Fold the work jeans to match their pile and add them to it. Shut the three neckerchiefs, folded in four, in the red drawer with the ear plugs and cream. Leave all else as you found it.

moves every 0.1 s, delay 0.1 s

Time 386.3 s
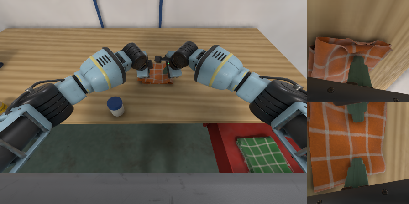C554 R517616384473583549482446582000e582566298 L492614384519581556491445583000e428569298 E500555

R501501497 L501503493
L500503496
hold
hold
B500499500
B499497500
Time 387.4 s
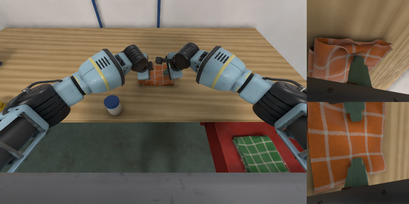C554 R517616382473583549482446582000e583566298 L492614382519581555490445583000e427569298 E500555

B492481500
B490479500
B489476500
B488474500
B488472500
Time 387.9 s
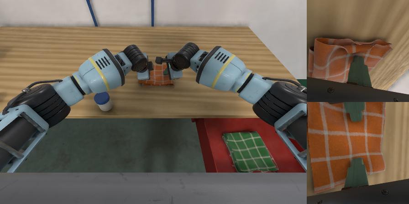C554 R517616382473583549482446582000e583566298 L492614382519581555490445583000e427569298 E500555

B487470500
B486468500
B485467500
B484465500
B484464500
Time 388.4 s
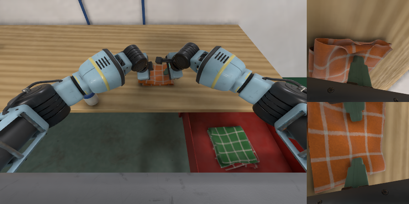C554 R517616382473583549482446582000e583566298 L492614382519581555490445583000e427569298 E500555

B484463500
B483462500
B483461500
B482461500
B482461500
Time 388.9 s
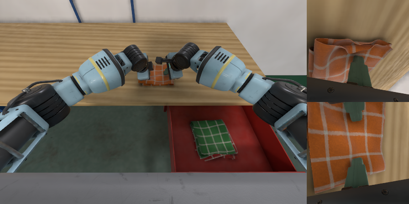C554 R517616382473583549482446582000e583566298 L492614382519581555490445583000e427569298 E500555

B483461500
B483461500
B483461500
B483462500
B483462500
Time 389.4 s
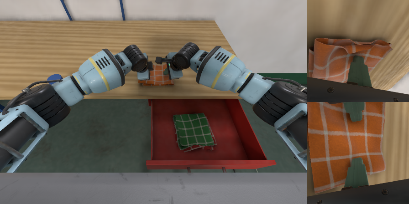C554 R517616382473583549482446582000e583566298 L492614382519581555490445583000e427569298 E500555

B484464500
B484465500
B485466500
B485467500
B486469500
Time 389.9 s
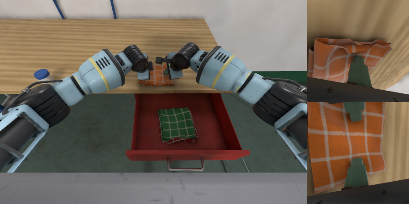C554 R517616382473583549482446582000e583566298 L492615382519581555490445583000e427569298 E500555

B487471500
B488473500
B489476500
B490478500
B491480500
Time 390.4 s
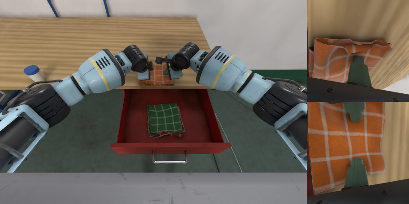C554 R517616382473583549482446582000e582566298 L492614382519581555490445583000e427569298 E500555

B492482500
B494485500
B495487500
B496490500
B497493500
